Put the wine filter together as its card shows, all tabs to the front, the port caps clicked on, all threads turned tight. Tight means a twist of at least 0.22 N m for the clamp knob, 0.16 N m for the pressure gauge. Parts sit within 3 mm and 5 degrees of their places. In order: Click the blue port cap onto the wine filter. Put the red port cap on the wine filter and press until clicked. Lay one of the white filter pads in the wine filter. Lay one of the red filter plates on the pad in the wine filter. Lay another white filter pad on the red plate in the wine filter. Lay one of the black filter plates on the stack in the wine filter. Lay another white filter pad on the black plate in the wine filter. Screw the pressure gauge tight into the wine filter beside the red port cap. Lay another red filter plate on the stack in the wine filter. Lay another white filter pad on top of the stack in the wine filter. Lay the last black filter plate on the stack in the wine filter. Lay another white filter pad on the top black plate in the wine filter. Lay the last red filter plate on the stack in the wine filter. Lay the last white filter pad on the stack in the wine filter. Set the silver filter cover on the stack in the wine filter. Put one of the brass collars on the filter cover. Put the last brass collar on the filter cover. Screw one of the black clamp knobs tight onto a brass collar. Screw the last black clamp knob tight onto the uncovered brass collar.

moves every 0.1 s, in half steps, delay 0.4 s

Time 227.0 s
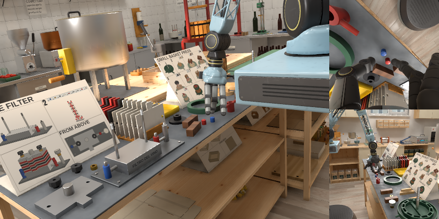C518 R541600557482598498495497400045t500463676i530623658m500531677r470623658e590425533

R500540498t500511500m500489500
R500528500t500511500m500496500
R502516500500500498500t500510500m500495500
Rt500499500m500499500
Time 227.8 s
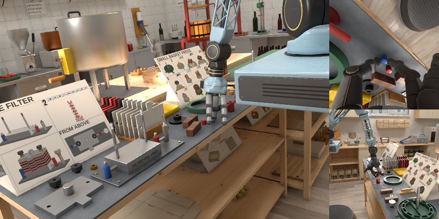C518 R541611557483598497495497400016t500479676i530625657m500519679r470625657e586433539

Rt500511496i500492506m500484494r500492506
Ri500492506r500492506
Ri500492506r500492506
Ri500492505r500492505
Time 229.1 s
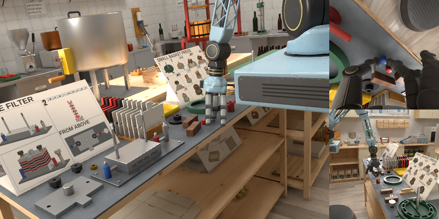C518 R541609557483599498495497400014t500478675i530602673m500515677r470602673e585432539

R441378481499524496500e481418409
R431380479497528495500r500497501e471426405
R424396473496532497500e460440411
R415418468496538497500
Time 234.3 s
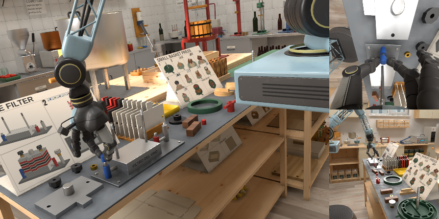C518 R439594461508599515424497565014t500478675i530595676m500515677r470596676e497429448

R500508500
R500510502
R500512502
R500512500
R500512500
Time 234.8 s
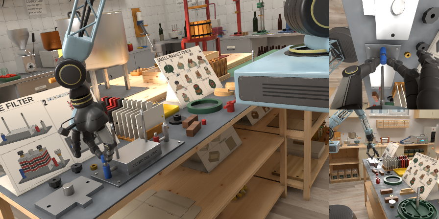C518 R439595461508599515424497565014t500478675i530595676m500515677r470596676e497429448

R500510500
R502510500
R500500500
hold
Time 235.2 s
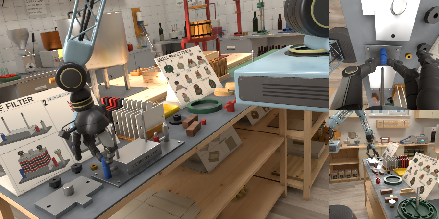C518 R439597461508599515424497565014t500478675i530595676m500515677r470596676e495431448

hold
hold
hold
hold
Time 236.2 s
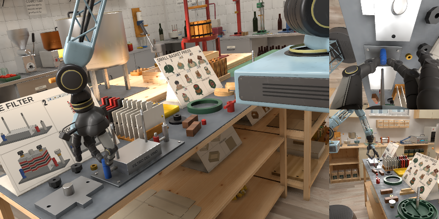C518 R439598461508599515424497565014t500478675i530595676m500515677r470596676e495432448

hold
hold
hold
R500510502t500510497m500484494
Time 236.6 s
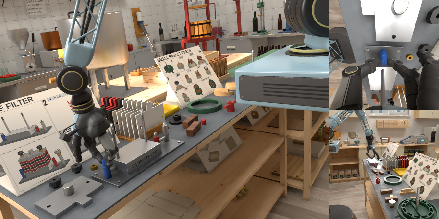C518 R439599461508599515424497565013t500479675i530594676m500515677r470595676e494433448

R500502502t500499500m500499500
R500496500m500501500
R500492500m500501500
R500492500t500500499
R500488500i500502499m500501500r500502499
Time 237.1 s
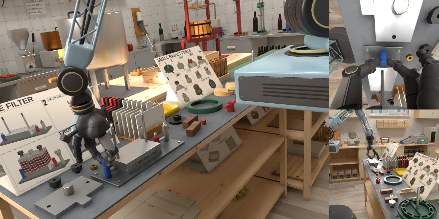C518 R439600461508599515424497565013t500478675i530594676m500515677r470595676e494433448

R500474500t500496500i500504498m500505500r500504498
R500452500t500491500i500517491m500512500r500516491
R500426500t500491501i500520489r500520489
R502404502t500495501i500517490m500507501r500517490
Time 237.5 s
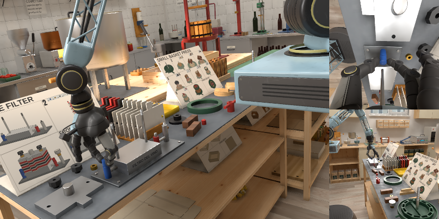C518 R439599461508599515424497565018t500476675i530594676m500517677r470595676e495432448

R504384509500498498500t500499501i500515489r500512492
R514376521498494498500t500501500i500511492r500510492
R533398553496486497500r500508493
R555430588496478497500t500501500i500504497
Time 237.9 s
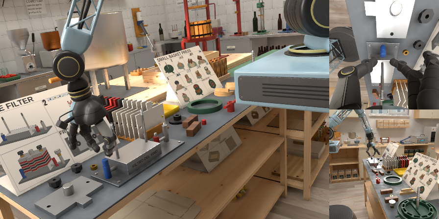C518 R439587461508599515424496565035t500469675i530611667m500527677r470611667e500426448

R568462613496474497500r500503498
R571476617494470499500
R572484613494468499500
R571486607494464499500
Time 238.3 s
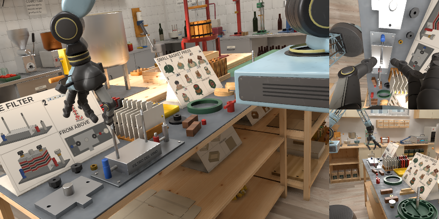C518 R444565468508599514420497560037t500469676i530624658m500528678r470622659e514412451

R569490597496462499500
R569492588496458499500
R566494580496456499500
R563496573496454499500e557490556
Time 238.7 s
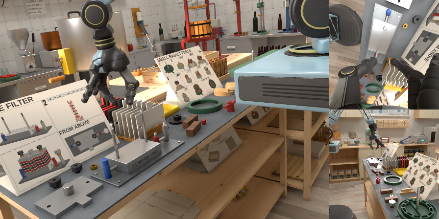C518 R458560492505599512409500541036t500469676i530625657m500528678r470625657e527405464

R563500567496454499500
R563500565496454501500
R562502559496454501500
R561502554498454502500
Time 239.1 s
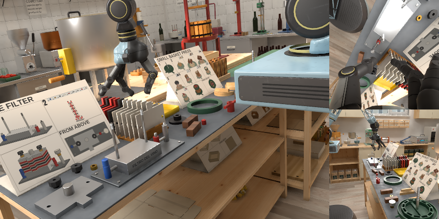C518 R472558509502599510401501511036t500469676i530625657m500528678r470625657e539401475

R560502550498454502500e549496532
R560502550498452502500e551498532
R560504546498452502500e549498530
R562506546499450504500e544498525
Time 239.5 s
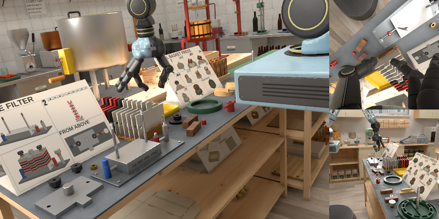C518 R483558520498600508402500482036t500469676i530625657m500528678r470625657e551399485

R560506546499450504500e541498520
R559510542499450504500e544504527
R560518540499450504500e548510538
R560520538501450504500e548510538
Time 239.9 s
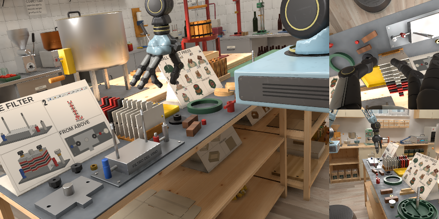C518 R496559530495600505413498450036t500469676i530625657m500528678r470625657e562399492

R560524538501450504500e542514538
R562552540501444504500e541532563
R567588543503438507500e549556595
R567610543503440507500e550574611
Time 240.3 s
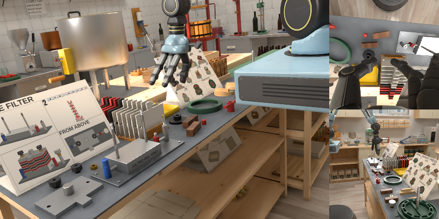C518 R508561539490600502437496423036t500469676i530625657m500528678r470625657e571399498

R558612536503448507500e543580606
R543602522503462507500e522574586
R526588513503476505500e502562565
R515564507502488500500
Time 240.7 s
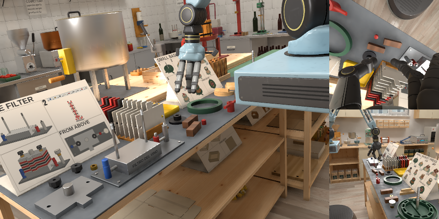C518 R523575548486599498477495403036t500469676i530625657m500528678r470625657e580406511

R506544503502496500500
R500522500
hold
hold
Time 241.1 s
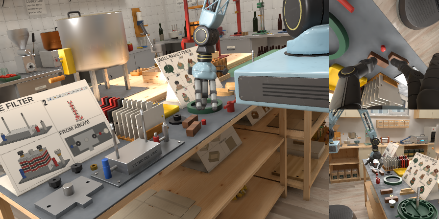C518 R531595553483598496502496400036t500469676i530625657m500528678r470625657e587421530

hold
hold
R500512500
R500526500
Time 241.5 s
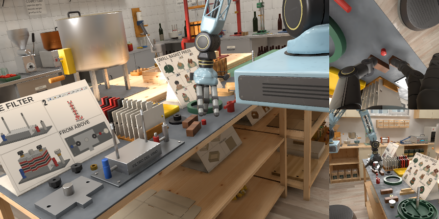C518 R531599553483598496503496400036t500469676i530625657m500528678r470625657e585425533

R500536500
R500536500
R500530500
R500522500
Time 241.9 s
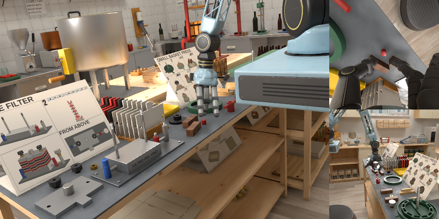C518 R531601553483598496503497400036t500469676i530625657m500528678r470625657e584426534

hold
hold
hold
hold
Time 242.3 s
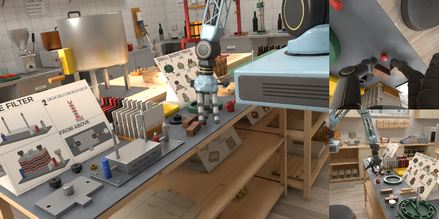C518 R531607553483598496503496400036t500469676i530625657m500528678r470625657e581431537

R498510500t500502500m500498500
R498518498t500505500m500494500
Rt500508500m500491500
R500504500t500511500m500489500
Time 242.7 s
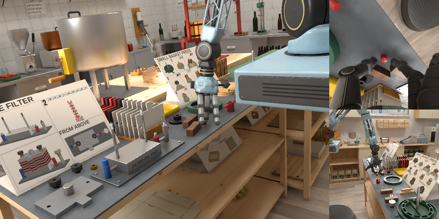C518 R531608553483598496503497400036t500469676i530625657m500528678r470625657e580432538

Rt500510500m500494500
Rt500505500m500494500
Rt500501499m500495498
Rt500504497i500497502m500488495r500497502
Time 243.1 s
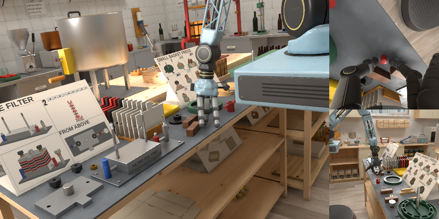C518 R531611552483598496503496400027t500473676i530625657m500524678r470625657e578434539

Rt500509496i500493506m500482492r500493506
Rt500511496i500492506r500493506
Ri500492506r500492506
Ri500492506r500492506
Ri500492505r500492506
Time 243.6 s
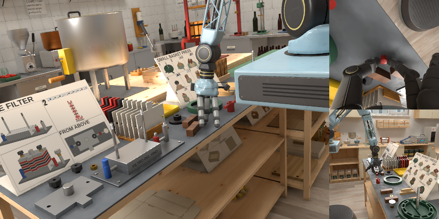C518 R531611553483598496503497400015t500478676i530622659m500517678r470623659e578433539

Ri500492505r500492505
R500496500i500492505r500492505
R500480500i500492505r500492505
R500458498i500492505r500492504
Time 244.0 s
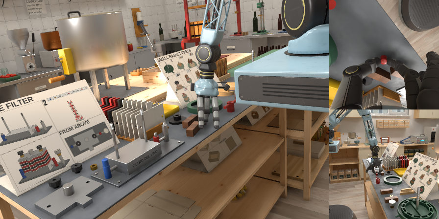C518 R531611553483598496503497400014t500479675i530613666m500517677r470613666e578434539

R497432495i500492504
R490416490500496500500
R466410473500484500500i500496502r500495502
R444416451500474498500i500497501
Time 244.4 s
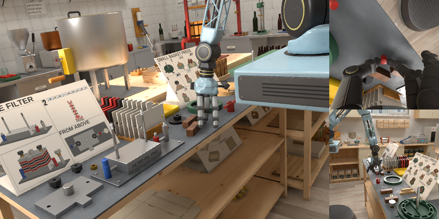C518 R531609553483598496503497400014t500479675i530605671m500517677r470605671e579432538

R420438430500464498500e469462458
R407462419500458498500e451480470
R404482415498454500500e440498485
R405492413498454500500e436508492
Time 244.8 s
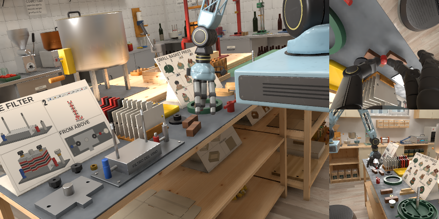C518 R527591549483599496510497401014t500479675i530597676m500517677r470597675e585421530

R403498412498456500500
R403504412498456500500
R404502417498456502500
R413502422498460502500
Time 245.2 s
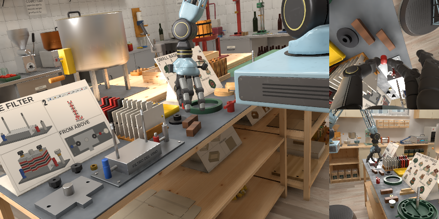C518 R508584533487599491538497408014t500479675i530595676m500517677r470595676e576416523

R429508436498468502500
R446520451498476502500
R470530474500486502500
R490528490500494502500
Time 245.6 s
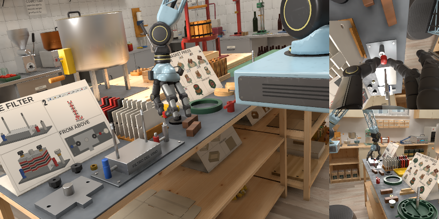C518 R489584515491599487565496424014t500479675i530595676m500517677r470595676e562420522

R500516498
R502506500
hold
hold
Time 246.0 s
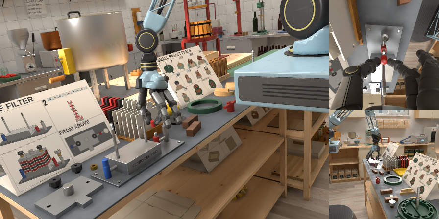C518 R479588507492599485575496434014t500479675i530595676m500517677r470595676e551425523

hold
hold
hold
R502508500
R502518502502500502500
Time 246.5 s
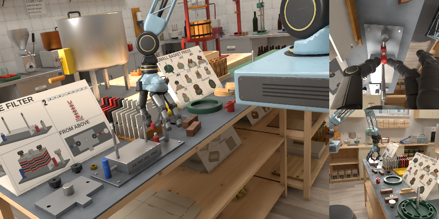C518 R479590506492598485576496435014t500479675i530595676m500517677r470595676e550427524

R502522502
R502516500
hold
R500502500
hold
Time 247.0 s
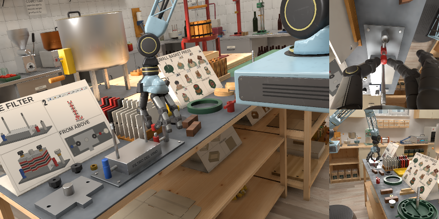C518 R479592507491598485576497435014t500479675i530595676m500517677r470595676e549428524

hold
hold
R502502500
R502508500
R500510498
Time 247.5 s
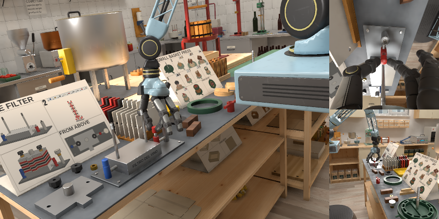C518 R479594506491598485576497435014t500479675i530595676m500517677r470595676e548429525

R500510500
R500510500
R500510500
R500510500
R500508500
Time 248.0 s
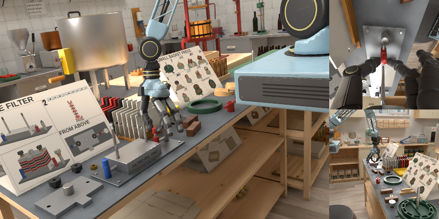C518 R480595506491598485576497435014t500479675i530595676m500517677r470595676e547429525

R500508500
R500508500
R500500500
hold
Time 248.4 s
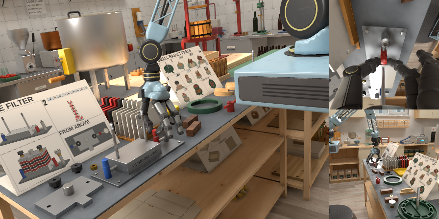C518 R480597506491599485576497435014t500479675i530595676m500517677r470595676e546431525

hold
hold
hold
hold
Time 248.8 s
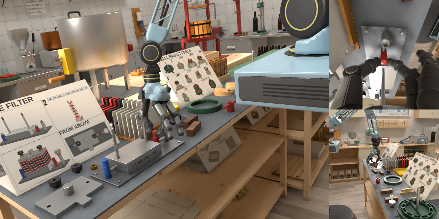C518 R480598506491598485576497435014t500479675i530595676m500517677r470595676e545431525

hold
R500506500t500517493i500502499m500476490r500501500
R500510500t500521491i500501500m500471486
R500512500m500470486r500499500
R502514500i500499500
R502516500
R502518500
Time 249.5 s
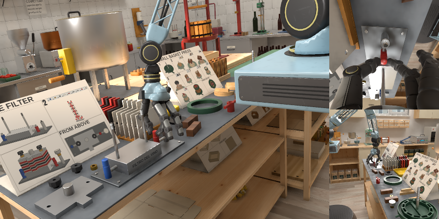C518 R479598506491598485576498435013t500480675i530595676m500516677r470596676e545431525

R502518500t500519492m500469484
hold
hold
hold
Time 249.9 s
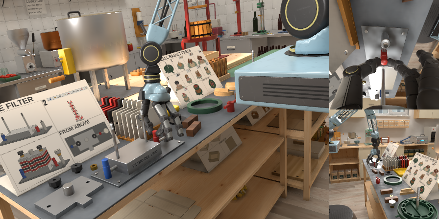C518 R479599506490598486576498435013t500481674i530594676m500517677r470594676e545432526

R502510498t500509497m500483494
R502506498t500501500m500499500
R502502498t500499500m500500501
R502498498m500500499
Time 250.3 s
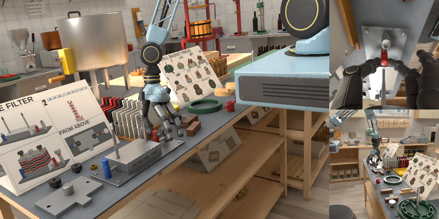C518 R479599507490598486576498435012t500481674i530595676m500517677r470594676e544432526

Rt500499500m500500499
R502498500t500499500i500502499m500501499r500502499
Rt500495500i500504498m500505500r500504498
Rt500492501i500516492m500508501r500516491
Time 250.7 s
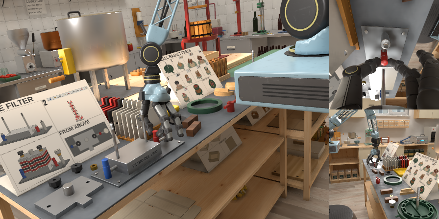C518 R479599506491598486576498435016t500480674i530595676m500519678r470594676e544432525

Rt500492501i500520489m500506501r500520489
Rt500496501i500516490r500517490
R500498500t500500501i500517488m500499500r500517488
R500490500t500504500m500495500
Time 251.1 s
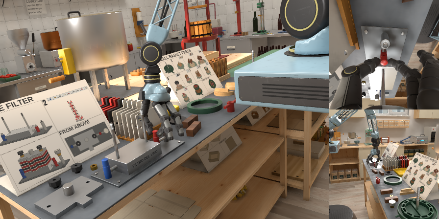C518 R480599506491599485576497435022t500477675i530597675m500522677r470597675e545432526

R500482500t500504500
R500476502t500505500m500495500
R500476502498500500500t500504500m500495500
R499480504t500504500m500495500
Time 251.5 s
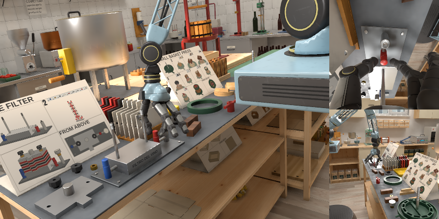C518 R480599506491599485576497435031t500472676i530619661m500525678r470620661e545432526

R499486504t500504500m500495500
Rt500504500m500495500
Rt500504500m500495500
R500500500t500504500m500495500
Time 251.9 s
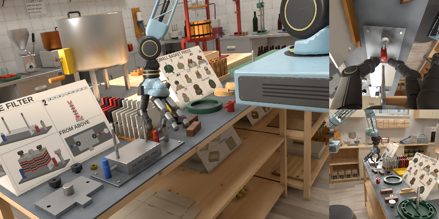C518 R480594507491598485576497435019t500477676i530624657m500519678r470624657e548429525

Rt500504500m500495500
R500504500t500504500m500495500
R500508500t500504500m500495500
R500510500t500504500
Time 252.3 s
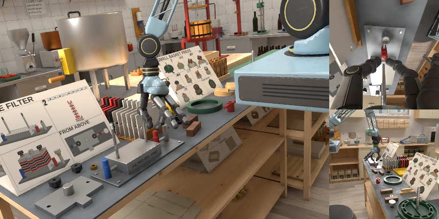C518 R479593507491598485576497435009t500481676i530624657m500514678r470624657e550429526

R500510500t500504500
R500512500t500504500
R500516500t500505500
R500518502t500502499i500499500m500498499
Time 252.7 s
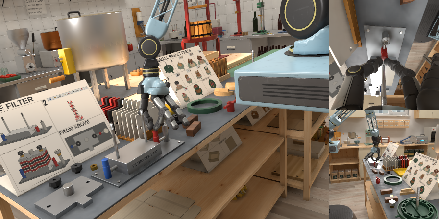C518 R479593507491598485576497435000t500485676i530624657m500508678r470624657e549429526

R498518502t500502498i500495504m500496499r500495504
Ri500493506r500493506
R496516499t500502499r500492506
Ri500493505m500497500r500492506
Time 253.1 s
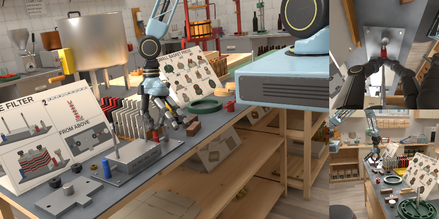C518 R480594507491598485576497435000t500488676i530624657m500507677r470624657e549429526

R498516502500498500500i500494505m500497501
Ri500494504r500495503
Rt500505498i500497502m500492499r500498502
Rt500513494m500481492r500497502
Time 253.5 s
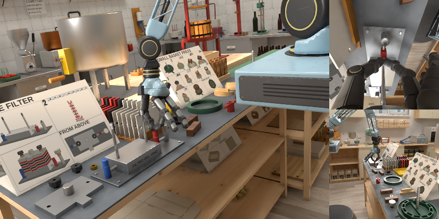C518 R480594507491598485576496435000t500487675i530619662m500507676r470618662e548430526

R496518501t500521490i500495503m500470485r500494504
R496520501i500492505m500470484r500493504
R498522502i500492505m500471485r500492505
R498524502i500492505r500492505
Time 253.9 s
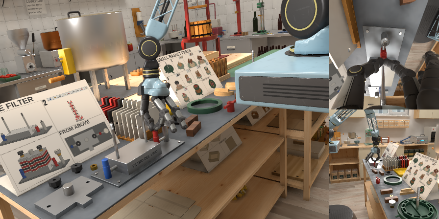C518 R480594507492598485576496435000t500487675i530611667m500507676r470612667e548430526

Ri500492504r500492504
hold
Ri500496502
Ri500496501r500497501
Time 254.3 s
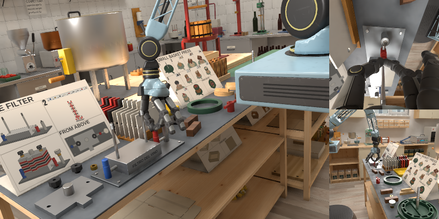C518 R480595507492598485576496435000t500489675i530604672m500505674r470604672e548430526

R497520504t500519491i500498501m500472487
R498508502t500508495i500506497m500486494r500506497
R498494502t500486500i500520489m500513502r500520489
R498484502t500476501i500518490m500527503r500522487
R500474500i500519487m500528503r500519487
R500464500t500477501i500513489m500526502r500512490
